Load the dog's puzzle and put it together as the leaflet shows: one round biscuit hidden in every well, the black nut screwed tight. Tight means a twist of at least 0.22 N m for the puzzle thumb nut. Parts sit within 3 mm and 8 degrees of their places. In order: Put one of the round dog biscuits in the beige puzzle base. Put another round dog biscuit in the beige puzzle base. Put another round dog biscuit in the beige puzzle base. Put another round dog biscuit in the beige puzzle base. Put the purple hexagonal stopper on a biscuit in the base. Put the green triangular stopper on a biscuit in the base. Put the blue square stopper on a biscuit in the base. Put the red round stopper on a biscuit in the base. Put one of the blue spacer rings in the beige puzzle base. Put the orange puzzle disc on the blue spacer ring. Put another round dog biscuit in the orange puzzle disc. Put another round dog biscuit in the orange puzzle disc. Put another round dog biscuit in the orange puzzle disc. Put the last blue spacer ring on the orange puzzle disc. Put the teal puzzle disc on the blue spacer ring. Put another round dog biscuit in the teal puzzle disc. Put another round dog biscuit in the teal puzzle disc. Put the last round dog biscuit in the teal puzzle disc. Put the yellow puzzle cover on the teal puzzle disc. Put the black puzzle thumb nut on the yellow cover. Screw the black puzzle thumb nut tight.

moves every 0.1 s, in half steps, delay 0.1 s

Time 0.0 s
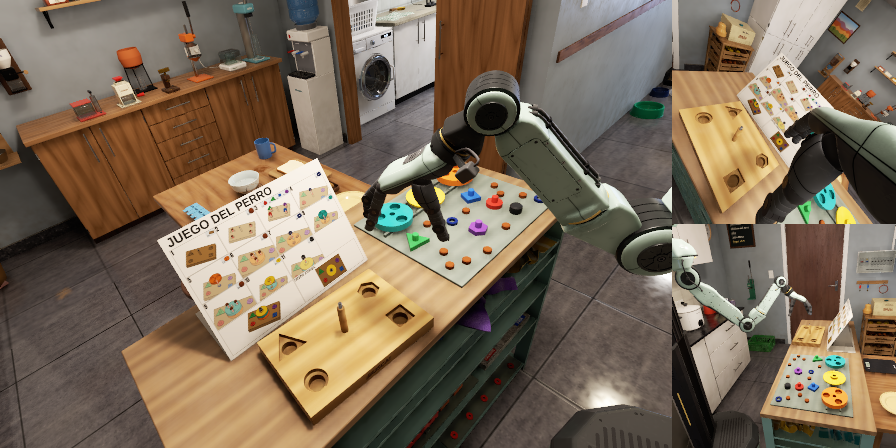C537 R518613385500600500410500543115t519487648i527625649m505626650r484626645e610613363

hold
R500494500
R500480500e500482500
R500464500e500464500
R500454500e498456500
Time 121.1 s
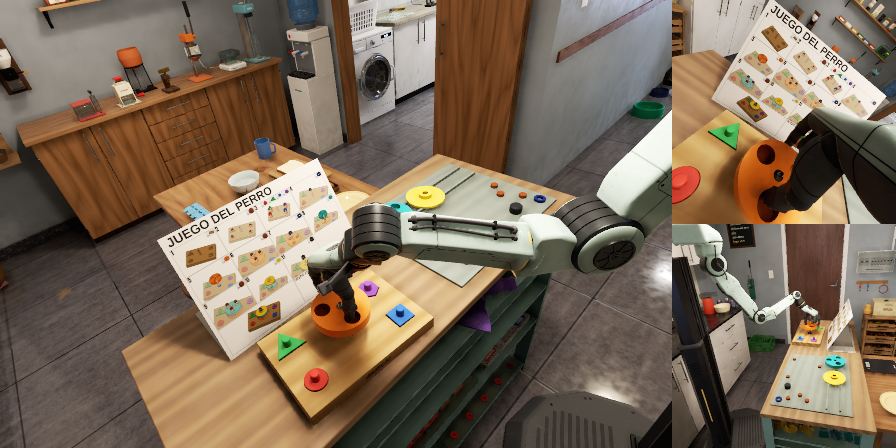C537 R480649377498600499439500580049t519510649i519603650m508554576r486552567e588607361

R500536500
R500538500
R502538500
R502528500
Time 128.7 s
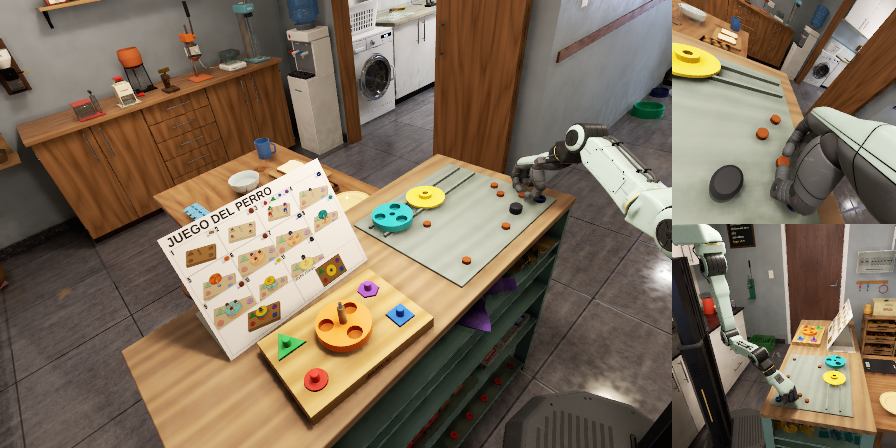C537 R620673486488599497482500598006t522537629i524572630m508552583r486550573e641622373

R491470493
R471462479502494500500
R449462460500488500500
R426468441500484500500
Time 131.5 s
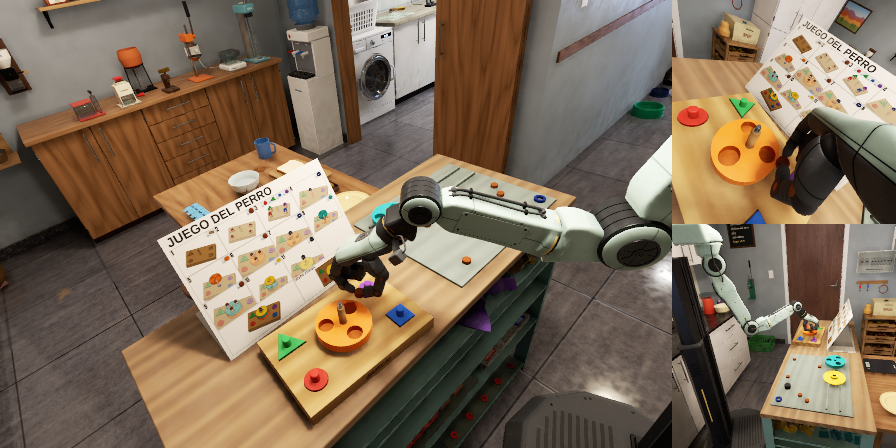C537 R491655385496599489409501541006t522537628i524572631m508552583r486550573e608616370

R478506485500496502500
R491506495
hold
hold
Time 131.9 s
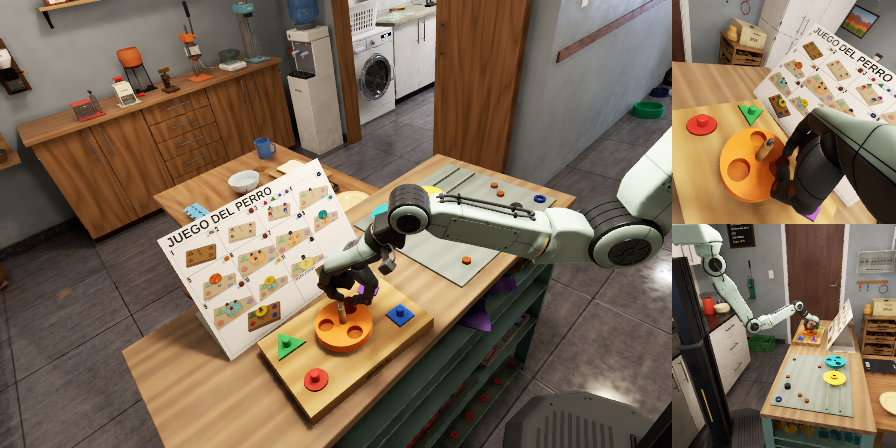C537 R487656382496599489408500538006t522537628i524572631m508552583r486550573e603615369

R498506500
R498514498
R498520498
R500524500
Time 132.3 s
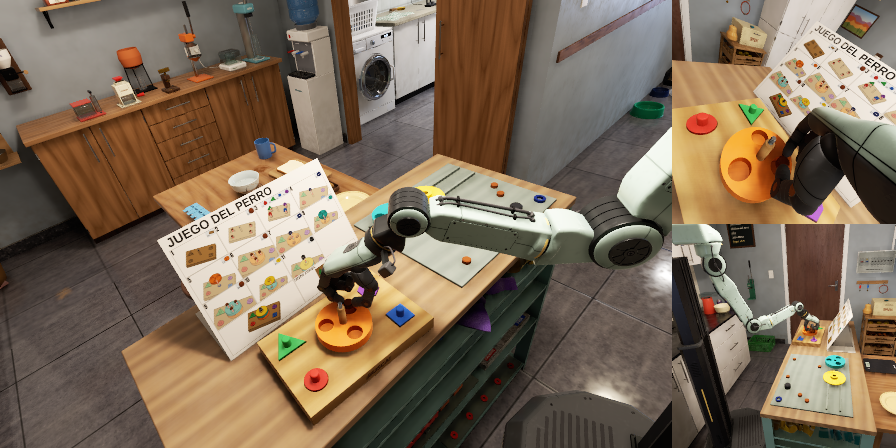C537 R486658382495599489408500538006t522537628i524572631m508552583r486550573e603615369

R500520500
R500512500
hold
Rt500501500
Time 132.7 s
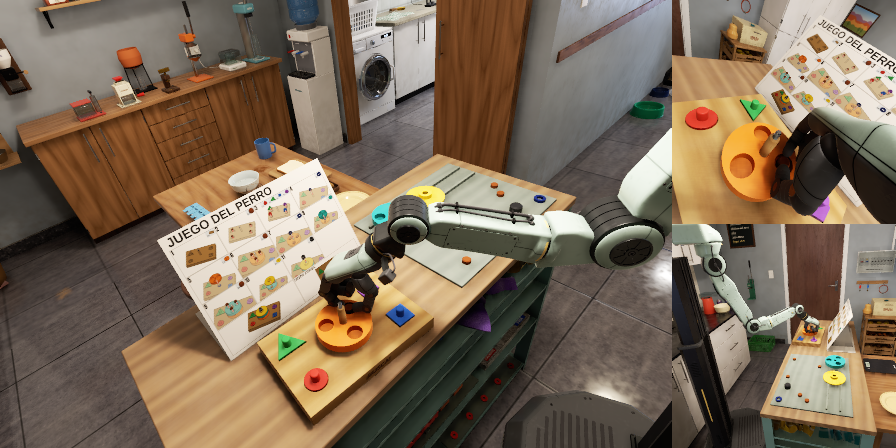C537 R486662382495599489408500538006t522537628i524572631m508552583r486550573e603615369

Ri500499500
Rt500499500i500501500
hold
Rt500499500i500502500
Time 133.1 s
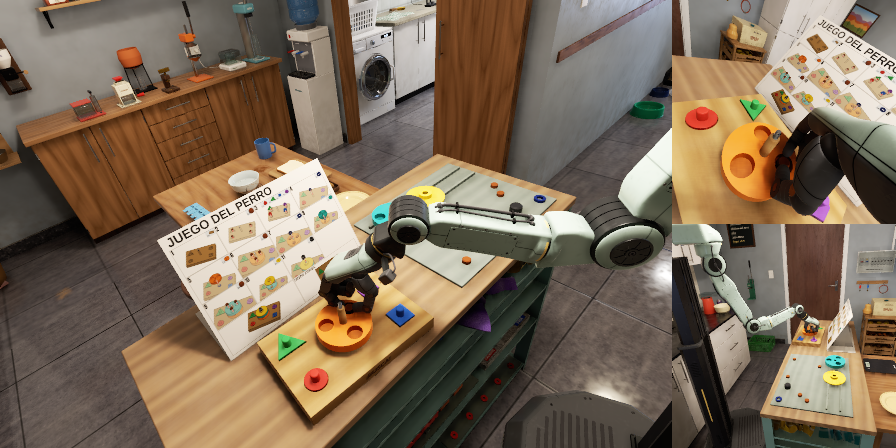C537 R486662382495599489408500538007t522537628i524572631m508552583r486550573e604615369

Rt500498500
Rt500496500i499504500
Rt500496500i499506500
Rt500498500
Ri499504500
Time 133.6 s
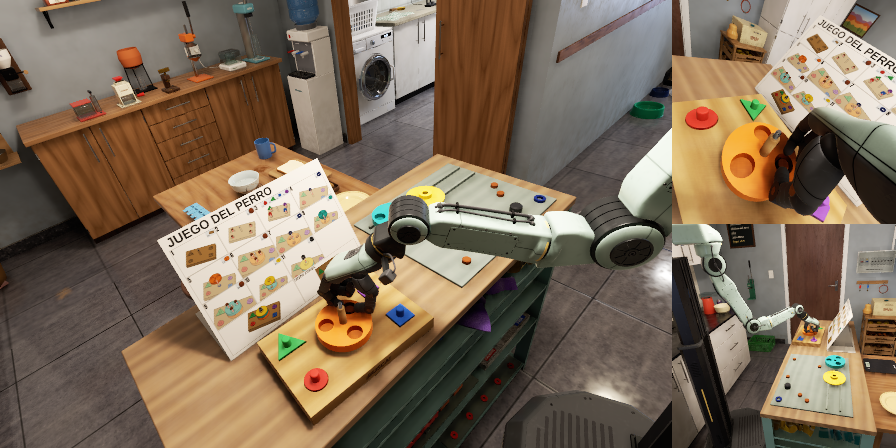C537 R486662382495599489408500538013t522533628i523577630m508552583r486550573e604615369

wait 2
Rt500501500
Ri500499500m500500506r500499506
Rt500502500i500498500m500500503r500499503
R502498502i500497499m500501500r501500500
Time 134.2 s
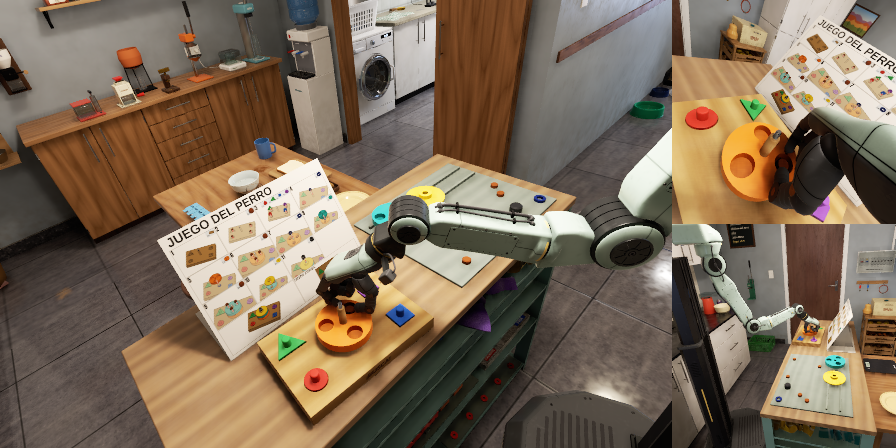C537 R486662382495599489408500538015t522533628i523580630m508552584r486549575e604615369

R509488505t501500500i500500501m500500503r500500503
R518478512t500498500i499503500
R542480527i500503500
R564486542500502500500t500498500
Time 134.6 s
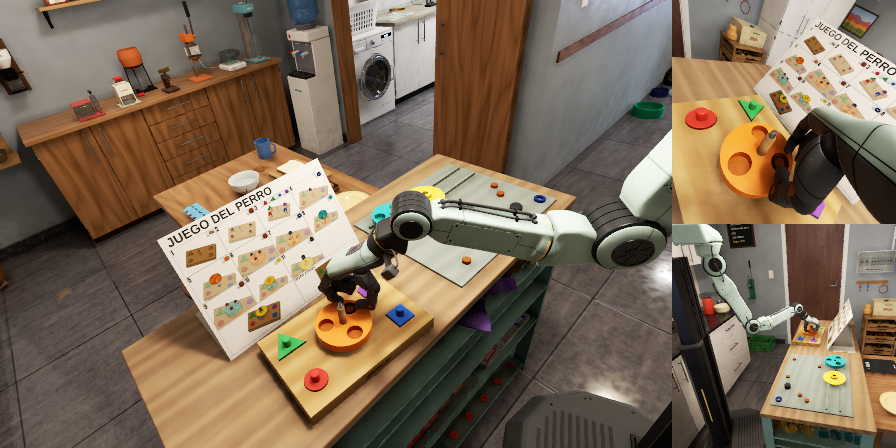C537 R488660383495599489408500538013t522534628i523579631m508552588r487549578e605615370

R586494556500504500500
R601502564500504500500
R608508569500506498500
R608508569
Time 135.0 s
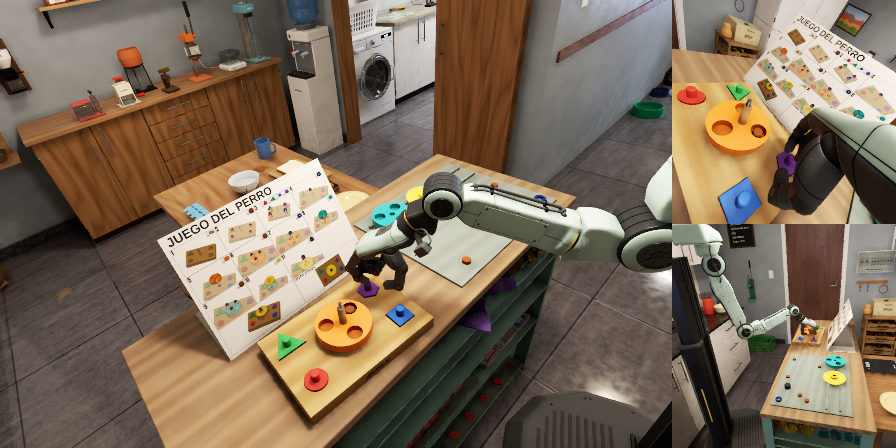C537 R506658394494599489409499540016t522531628i523581630m508552590r486549580e620620370

R605508567500504498500
R605508567500506498500
R608508569
R608510569500504498500
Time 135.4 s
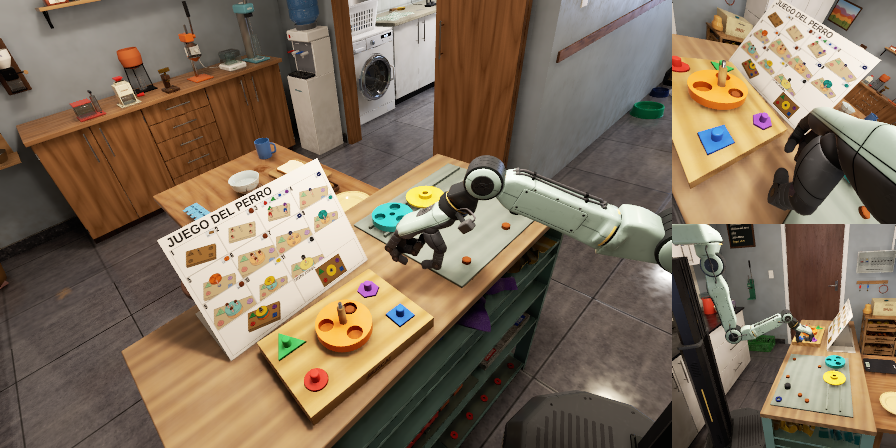C537 R529659409494599489410499544016t522531628i523581630m508552590r486549580e636622367

R605510567500506498500
R601508566502506498500
R599508564502504498500
R599508564502504498500
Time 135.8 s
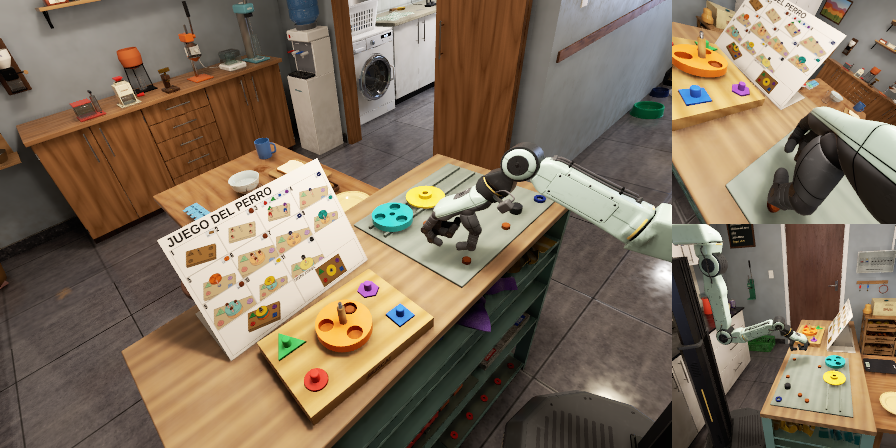C537 R552661423493599489412499547016t522531628i523581630m508552590r486549580e645622361

R597508564500504498500
R597508564500504498500
R599508564502504498500
R599508564501504496500
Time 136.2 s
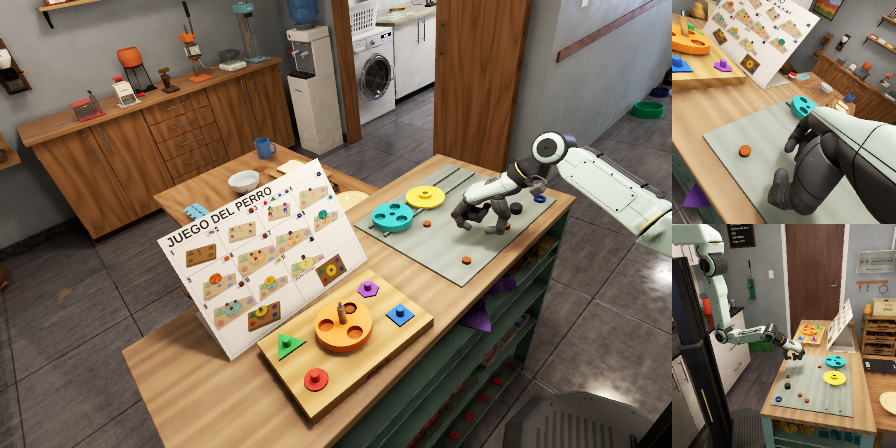C537 R574662437492599489413499549016t522531628i523581630m508552590r486549580e645622357

R590508559499504496500
R575510549500504498500
R553512536
R533512520
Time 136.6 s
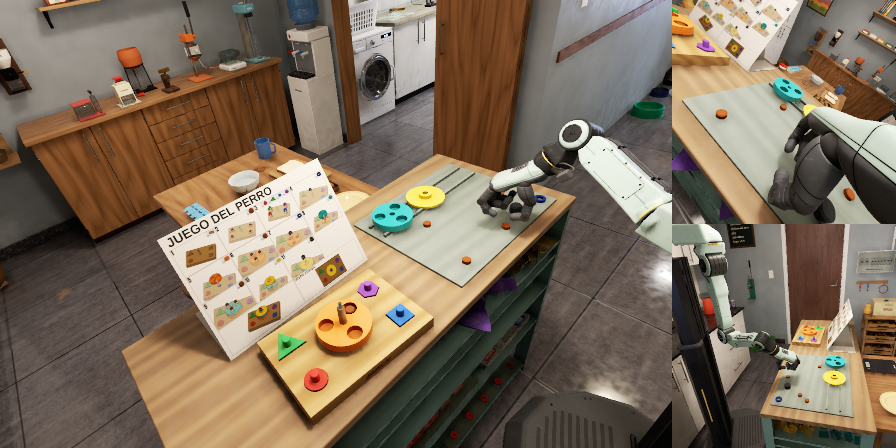C537 R591663448492599489414499552016t522531628i523581630m508552590r486549580e642622361

R515510510
R504504503502502498500
R500500502
hold
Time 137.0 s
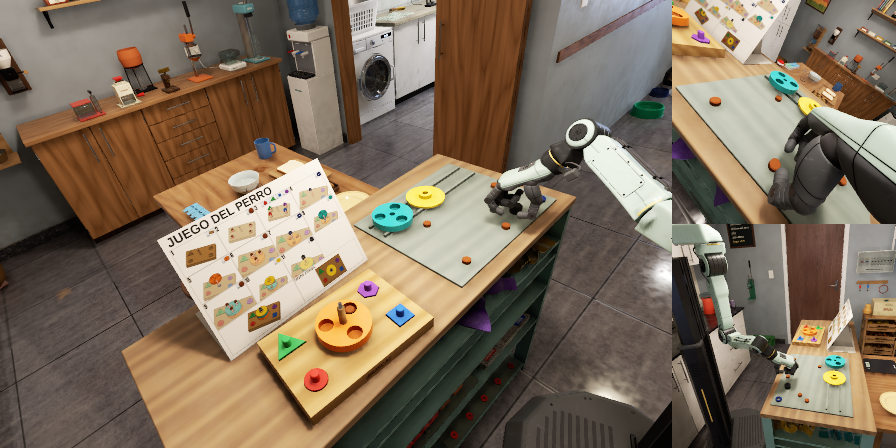C537 R597666452493599489415499553016t522531628i523581630m508552590r486549580e642622362

hold
R492510499t500503500i500497500
R484520500t500502500i500498500m500500499r500500499
R488528500t500501500i500499500m500501500
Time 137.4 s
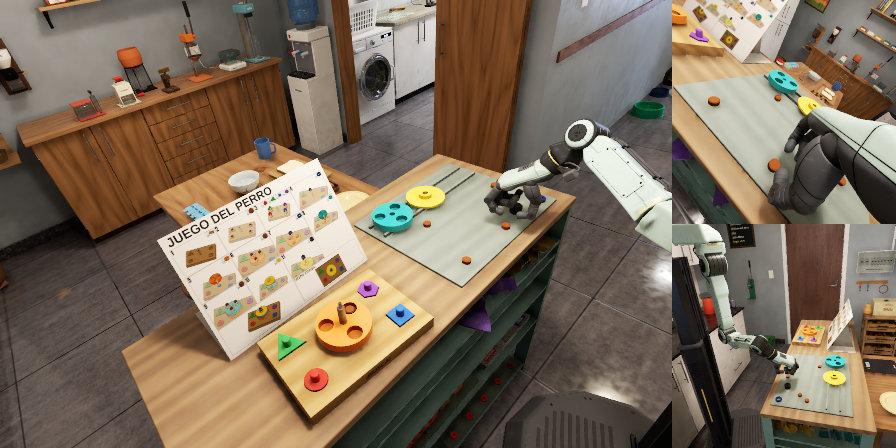C537 R597666452493599490415500553016t522532628i523581630m508552590r486549580e642622362

R496532501500500500500t500503500i500498500
R500526500i501495500m500500501
R500516500t500503500r500500501
Rt500503500i501495500
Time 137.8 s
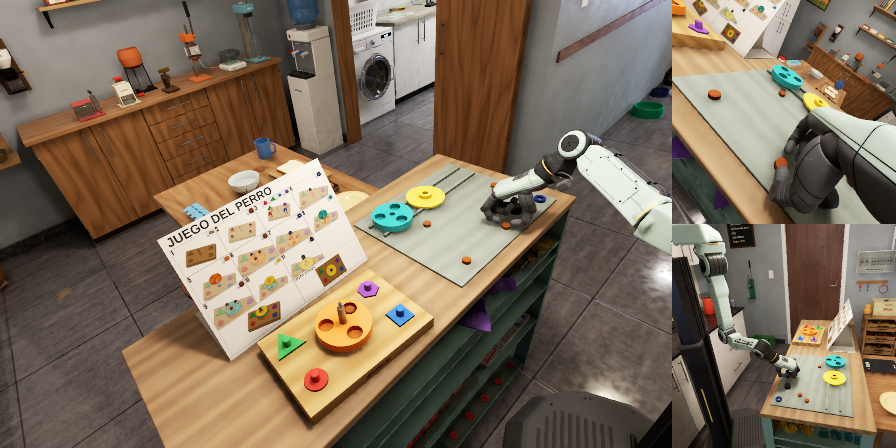C537 R595673452493599489415500553011t523535629i524577630m508553590r486549579e642622362

Ri500495500
R500500500t500502500i500495500
Rt500499499i500500499m500500499r500500499
Rt500500499i500500499m500500497r500500497
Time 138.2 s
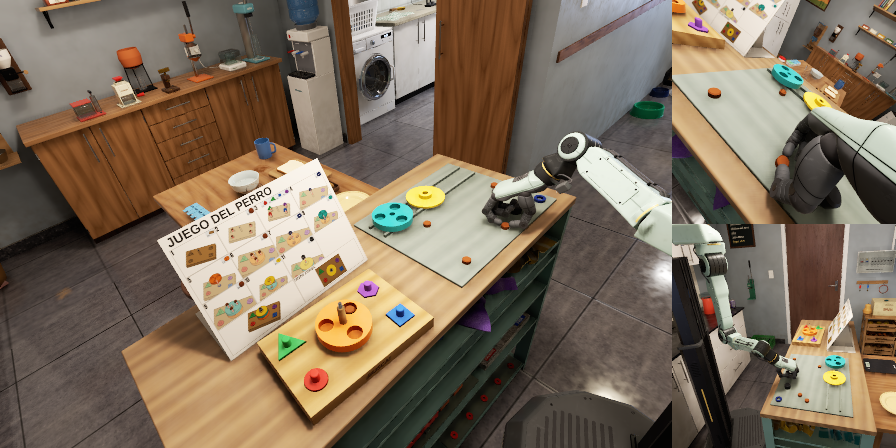C537 R595673452493599490415500553006t522537629i524572631m508552590r486549580e642622362

Rt500502499i500498499m500499496r500500496
Rm500500496r500500496
Rm500500496r500500497
Rr500501498
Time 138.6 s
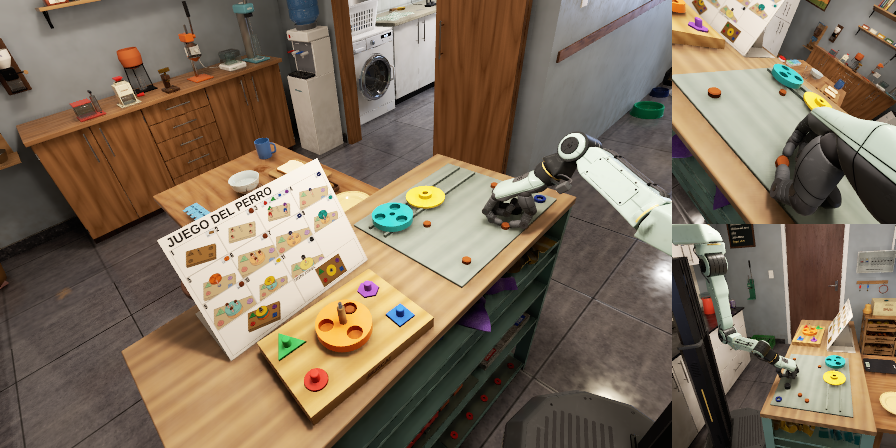C537 R595674452493599490415500553006t522537628i524572630m508552586r486549576e642622362

Rm500500498r500501498
R500498500
R496486497
R489470491
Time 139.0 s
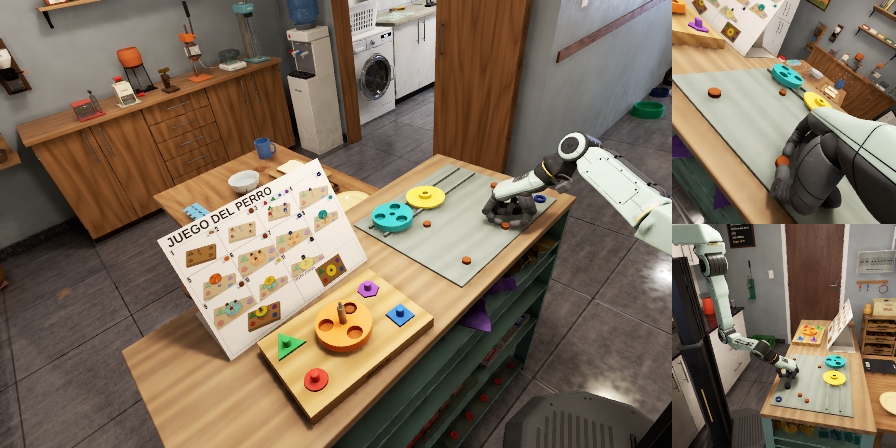C537 R595673452493599490415500553006t522537628i524572630m508552583r486550573e642622362

R469460478
R447456464500502500500
R427458451502502500500
R416462444502502500500
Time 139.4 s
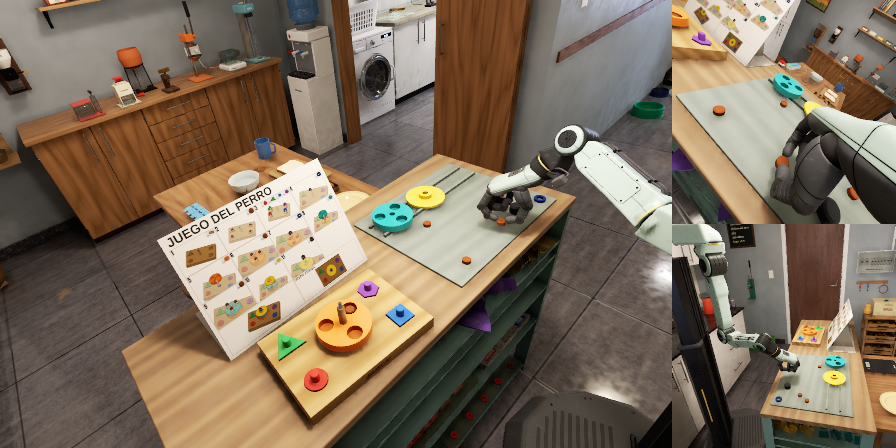C537 R589665447494599490415500553006t522537628i524572630m508552583r486550573e643622359

R414464442502502500500
R414466442502502500500
R414466442500502500500
R414468442500502500500
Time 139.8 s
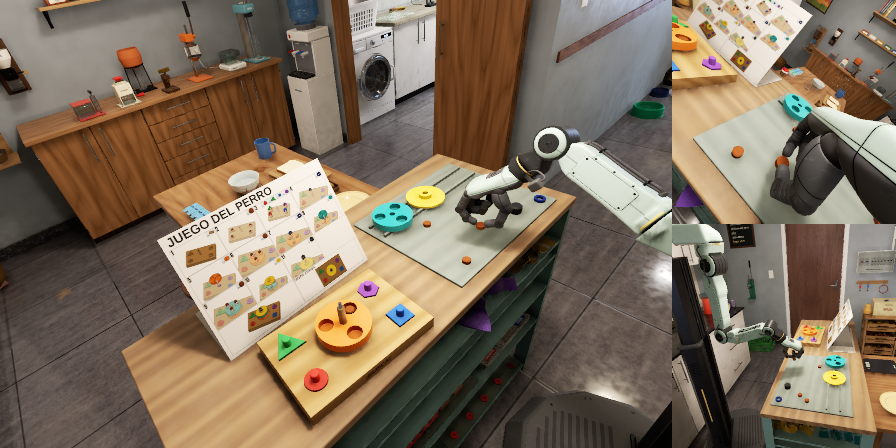C537 R570657435495600492416500555006t522537628i524572630m508552583r486550573e646622357

R412468443
R412466441500502502500
R408464441502502502500
R403464436502502500500
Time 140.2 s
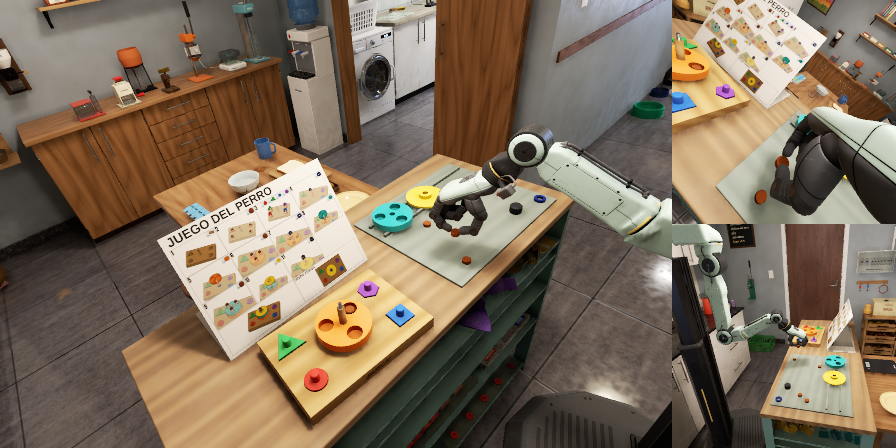C537 R551650423496600493418500557006t522537628i524572630m508552583r486550573e644622363

R401462432500502500500
R399462432500502500500
R397464433502502500500
R394468431502502500500
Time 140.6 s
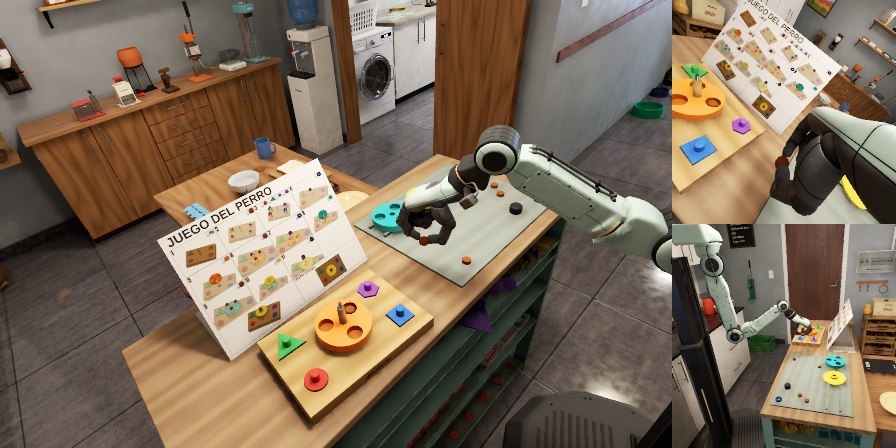C537 R529642408497600495419500558006t522537628i524572630m508552583r486550573e630622369

R394472429500502500500
R394478429500502500500
R394484429502502500500
R394498429502502500500
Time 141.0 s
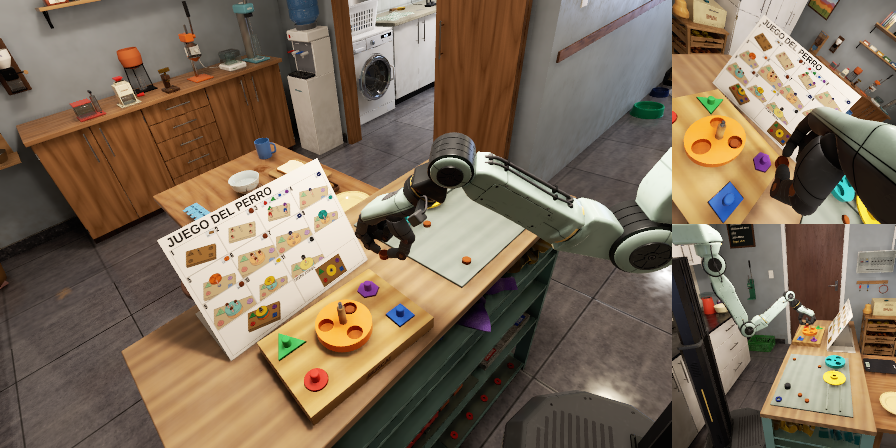C537 R505636393498600496420500560006t522537628i524572630m508552583r486550573e610617369

R396512431502502500500
R405534438502502500500
R421558448
R445572463500502502500
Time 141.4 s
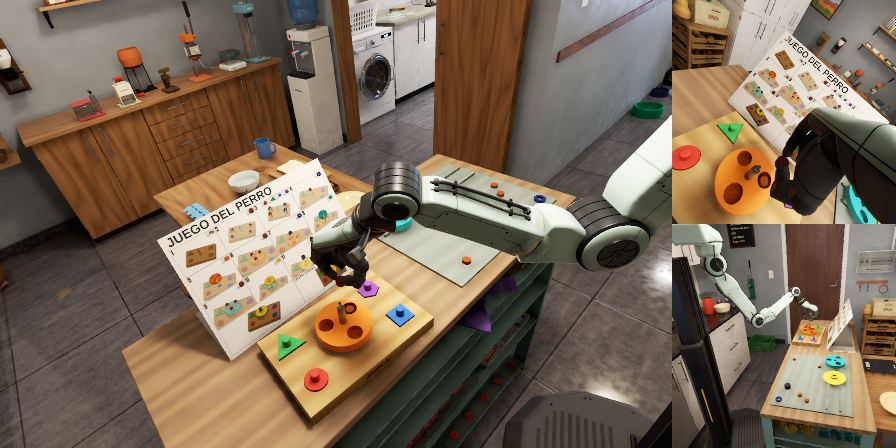C537 R483639378500600498421501562006t522537628i524572630m508552583r486550573e591609364

R469572480
R489560493
R498540500
R502522502
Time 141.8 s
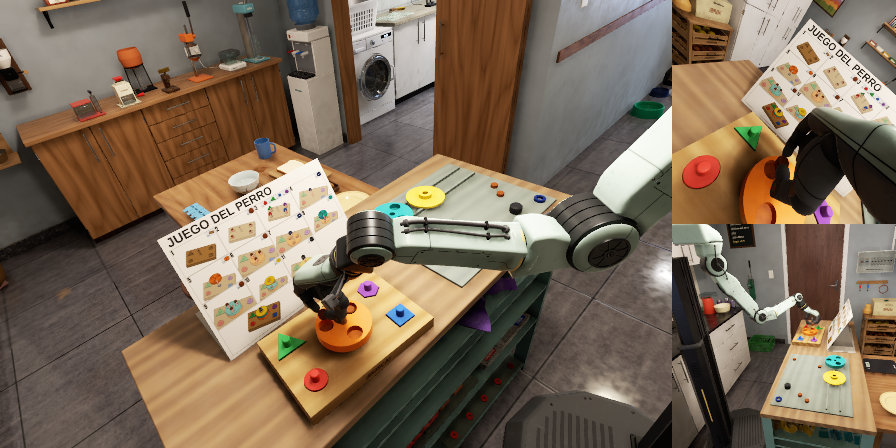C537 R474653372500600499422501562006t522537628i524572630m508552583r486550573e586606362

hold
hold
hold
hold
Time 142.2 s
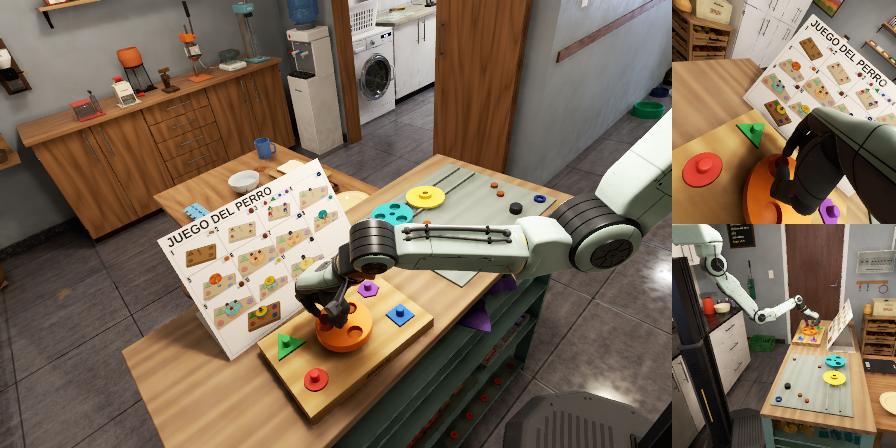C537 R474656372499600498422500562006t522537628i524572630m508552583r486550573e587607362

R500502502
R498508500
R496514501
R498520500
R500522500
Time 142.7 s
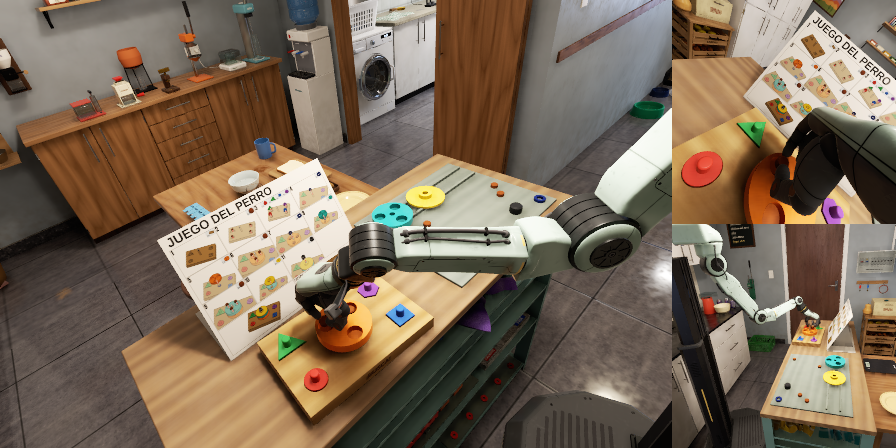C537 R474658373499600498422500562006t522537628i524572630m508552583r486550573e587606362

R502518500
R500510500
R500506500
hold
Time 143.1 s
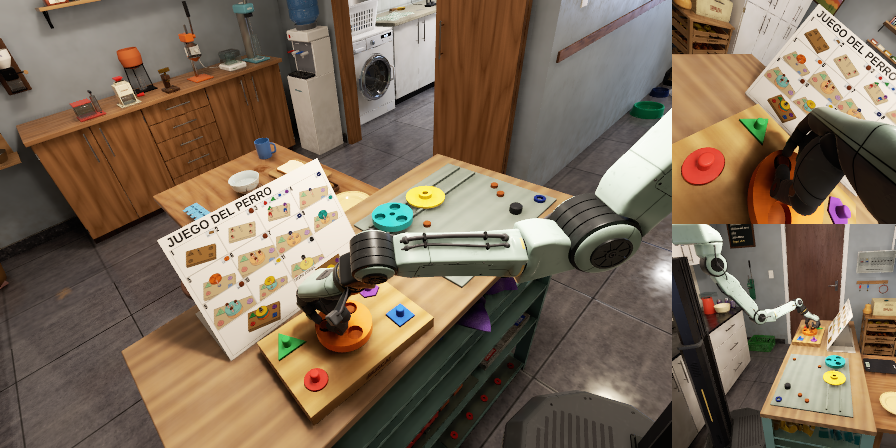C537 R474662373499600498422500562006t522537628i524572630m508552583r486550573e587607362

Rt500501500i500499500
Rt500499500i500501500
hold
Rt500498500i500502500
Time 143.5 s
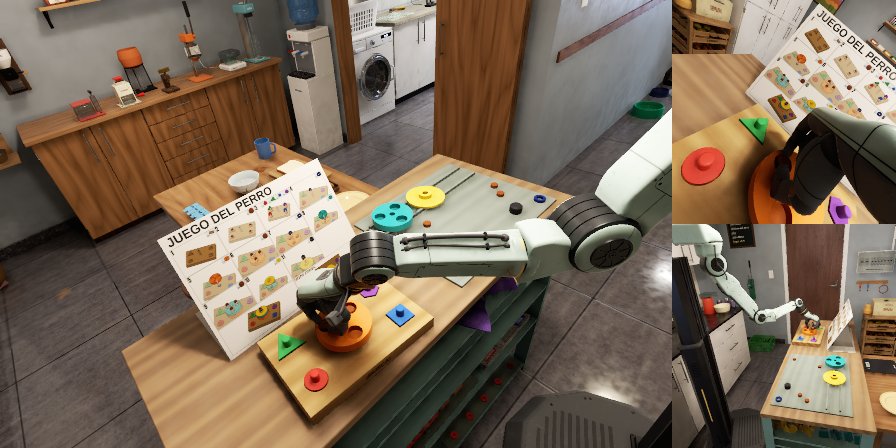C537 R474662373499600498422500562007t522536628i524572630m508552583r486550573e587607362

hold
Rt500497500i499504500
Rt500497500i499506500
Rt500498500
Ri499504500
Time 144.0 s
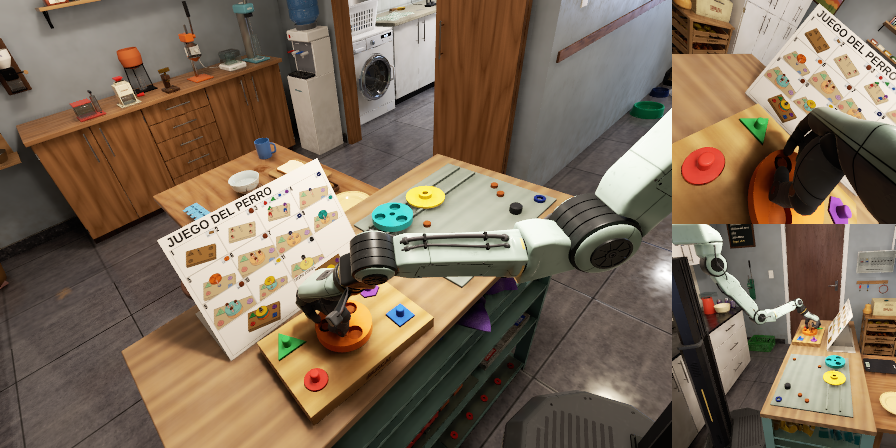C537 R474662373499600498422500562012t522533628i523576630m508552583r486550573e587607362

hold
Ri500501500
hold
Ri500499500
hold
R500498500i500498501
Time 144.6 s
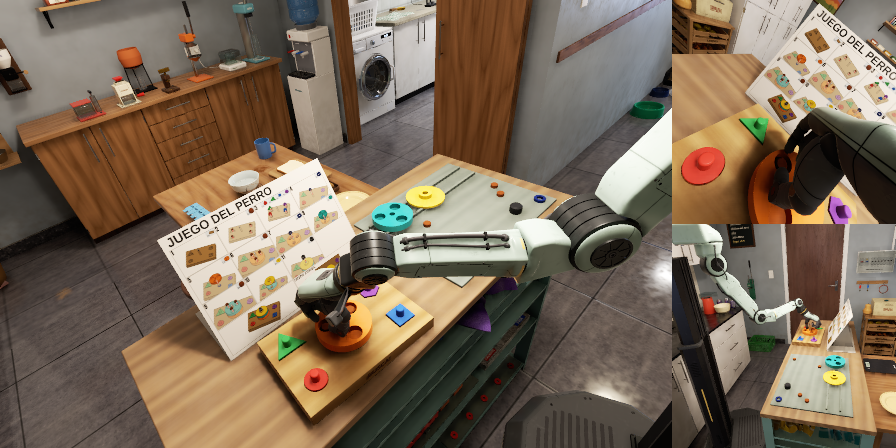C537 R474662373499600498422500562015t522532629i523580630m508552583r486550573e587607362

R500484500
R502466502t500499500i499502500m500500502r500500502
R507442505i500503500m500500504r500499504
R514422512m500500505r500499505
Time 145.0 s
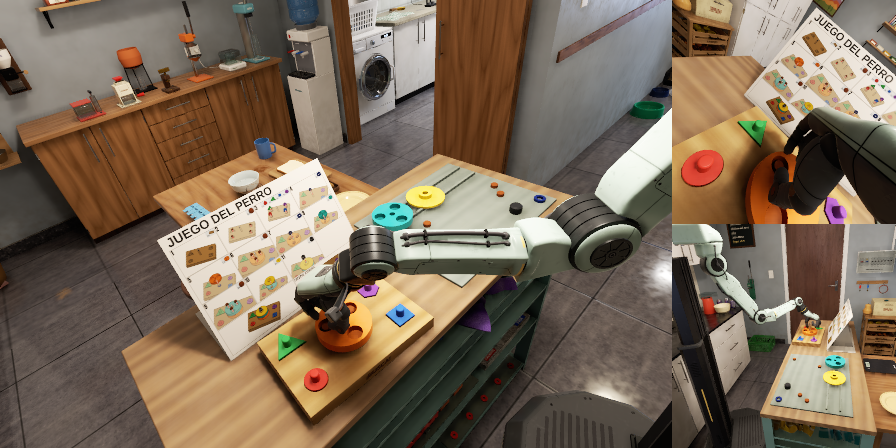C537 R474658373499600499422500562014t522532628i523579631m508552583r486550574e587607362

R528406527500502500500i500501500m500500504r500499504
R546402543498504500500
R564414558498504500500
R578434571498504498500m500500501r500500501
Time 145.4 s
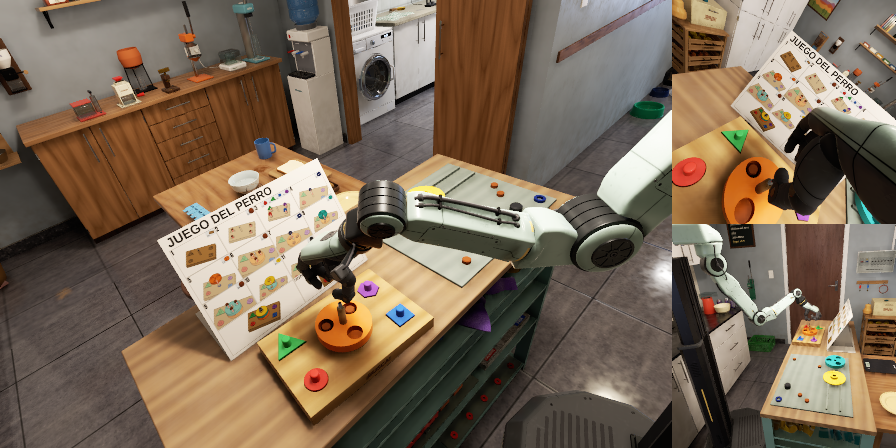C537 R479642377498600498422499563016t522532628i523581631m508552588r486548579e590608364

R589456579498504498500
R593474583500506498500
R594492585500506498500
R594502587498506500500
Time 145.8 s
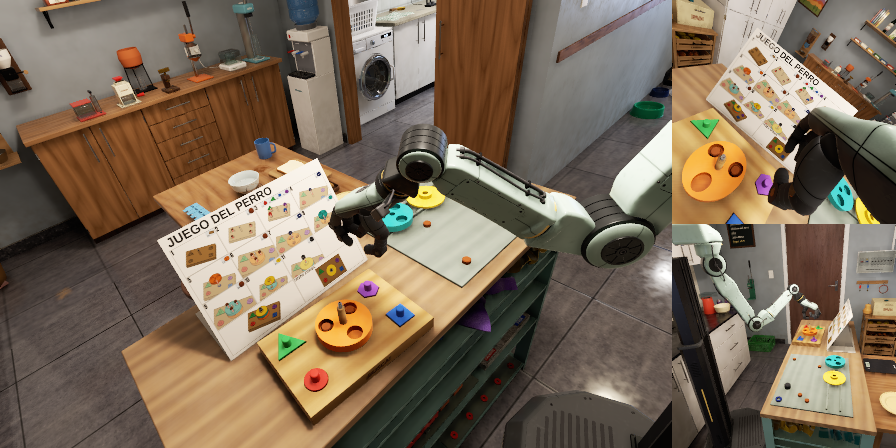C537 R499628394497600497425499566016t522532628i523581631m508552589r486548580e601614369

R596510587498506500500
R596516587500506500500
R594522585500506500500
R593526583498506498500
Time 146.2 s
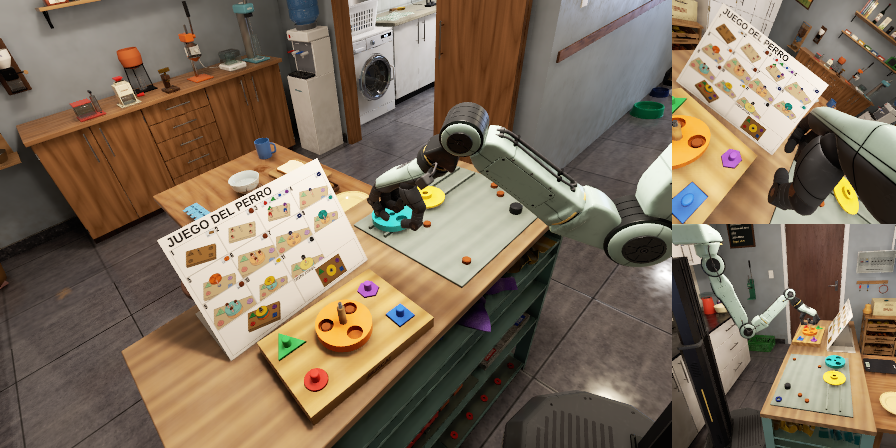C537 R517629410495600496427499569016t522532628i523581631m508552589r486548580e616619373

R593528583498506500500
R591532583500506500500
R591534581500506500500
R591534581500506500500
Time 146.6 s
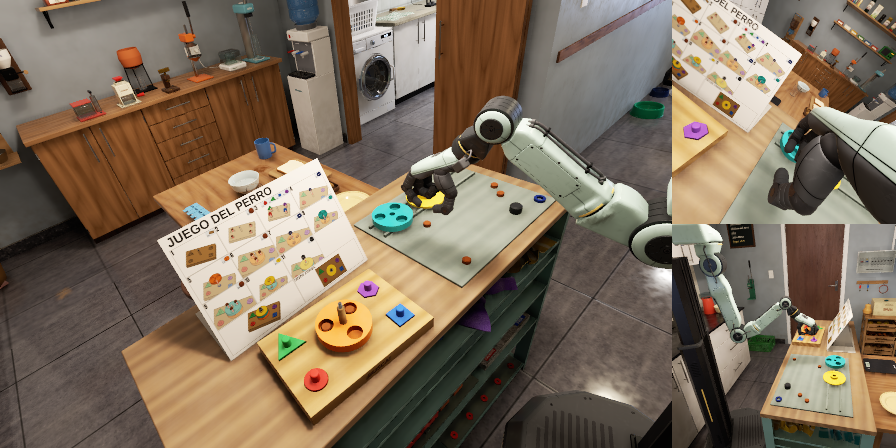C537 R538635429494600494430500572016t522532628i523581631m508552589r486548580e629621373

R591534581500506500500
R591534581500506500500
R591534581500506500500
R591536583500506500500
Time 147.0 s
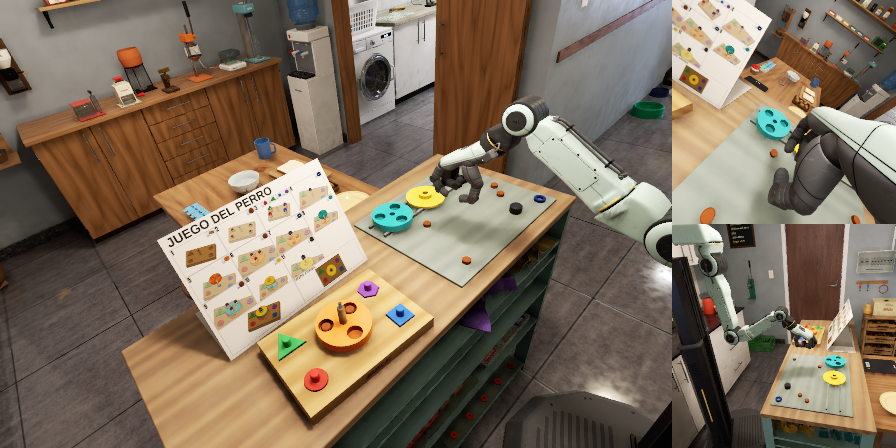C537 R560643449493600493433500575016t522532628i523581631m508552589r486548580e636622371

R591536581500506500500
R591534581500506500500
R591534583500506500500
R589534583502506500500
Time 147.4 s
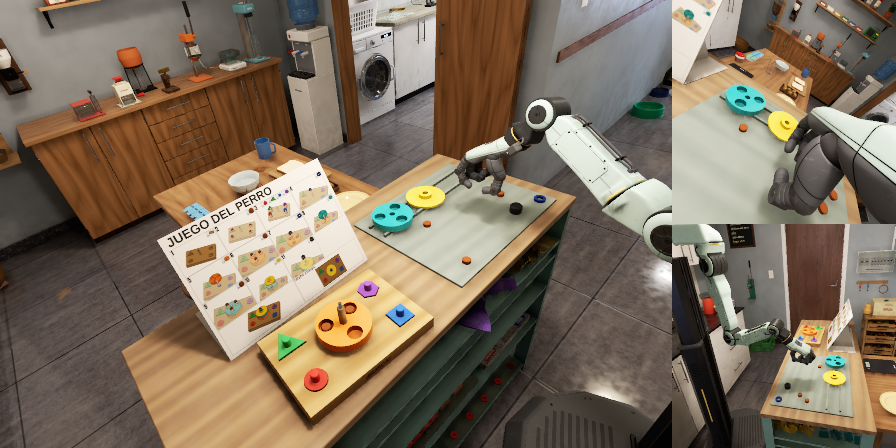C537 R578650464492599493436500577016t522532628i523581631m508552589r486548580e638622374

R587534580502506500500
R582536574500506500500
R568536560
R550534544500504500500
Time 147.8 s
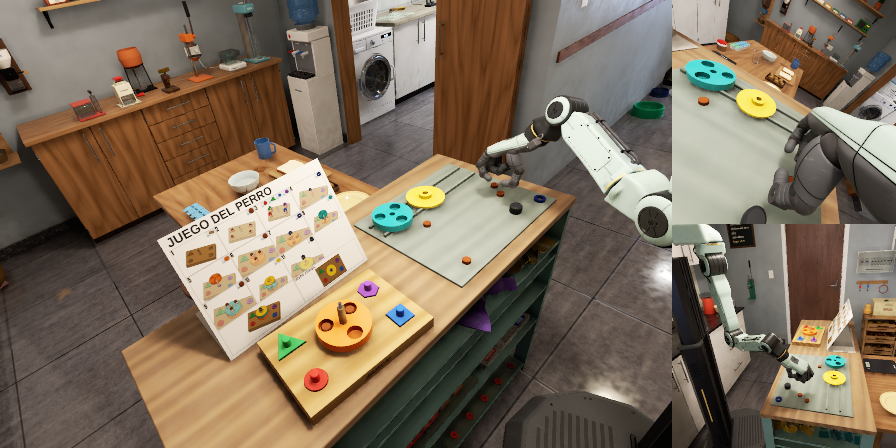C537 R600659484490599492440500580016t522532628i523581631m508552589r486548580e639621384

R528526527
R511520511
R502510504
R500504500
